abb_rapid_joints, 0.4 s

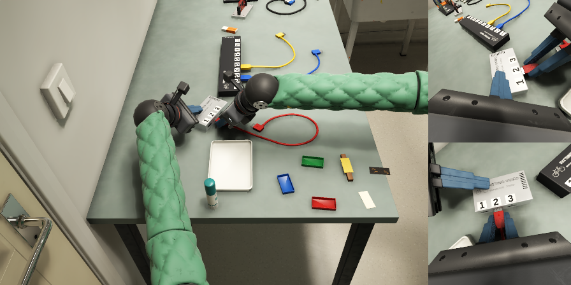R joints 53 39 -67 86 -136 50 -151, 958 -212 820, 60 21 -77, 33 -94 0, 20. L joints 49 -4 -29 49 64 -58 92, 1023 -171 843, 28 -79 -55, -91 -3 -42, 0. Torso joints 739. Camera 283 227 1580, 59 -35 -73, -59 -80 -9
T_ROB_R: MoveAbsJ [53.2,39.2,-66.6,85.6,-136.0,49.8,-150.6], vmax, fine, tool0;
T_ROB_R: g_MoveTo 19.7;
T_ROB_L: MoveAbsJ [48.7,-3.7,-29.0,49.3,64.4,-57.7,92.0], vmax, fine, tool0;
T_ROB_L: g_MoveTo 0.0;
Set_torso [739.2];

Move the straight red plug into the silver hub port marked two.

T_ROB_R: MoveAbsJ [53.8,38.2,-66.7,83.8,-135.7,49.3,-151.4], vmax, fine, tool0;
T_ROB_R: g_MoveTo 0.1;
T_ROB_L: MoveAbsJ [48.9,-4.0,-29.5,47.8,63.8,-57.4,91.9], vmax, fine, tool0;
Set_torso [738.3];
